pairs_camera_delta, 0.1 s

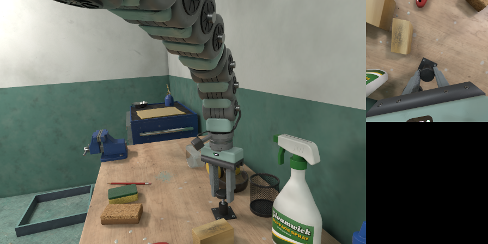R 113 207 690, 7 97 23, -72 -12 69, 41. Base. Camera 434, -7 -97 -23

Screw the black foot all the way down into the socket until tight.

position x=+0 y=+3 z=+1 rotation rx=+1.6 ry=+23.3 rz=+5.6 grip=-8
